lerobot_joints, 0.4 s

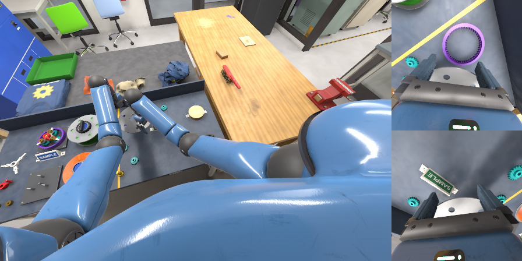R joints -36 41 68 0 -111 -13, 545 120 117, -2 -1 -100, -75 66 0, 94. L joints 5 45 62 0 -106 -137, 680 271 121, 2 1 -100, 75 -66 1, 94. Torso joints 695. Base. Camera 94 -21 763, 46 -14 -88, -29 -96 0
{"right_j1.pos": -36.0, "right_j2.pos": 41.1, "right_j3.pos": 68.2, "right_j4.pos": -0.2, "right_j5.pos": -110.6, "right_j6.pos": -12.6, "right_grip.pos": 100, "left_j1.pos": 5.3, "left_j2.pos": 45.0, "left_j3.pos": 61.8, "left_j4.pos": -0.4, "left_j5.pos": -105.6, "left_j6.pos": -136.9, "left_grip.pos": 100, "t1.pos": 695.1, "forward.pos": 0.0, "left.pos": 0.0, "turn_left.pos": 0.0}

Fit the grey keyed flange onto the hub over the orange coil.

{"right_j1.pos": -36.2, "right_j2.pos": 41.4, "right_j3.pos": 68.3, "right_j4.pos": -0.4, "right_j5.pos": -109.8, "right_j6.pos": -12.5, "right_grip.pos": 100, "left_j1.pos": 5.0, "left_j2.pos": 44.8, "left_j3.pos": 61.9, "left_j4.pos": -0.2, "left_j5.pos": -106.6, "left_j6.pos": -136.7, "left_grip.pos": 100, "t1.pos": 695.1, "forward.pos": -6.0, "left.pos": 10.9, "turn_left.pos": 0.9}
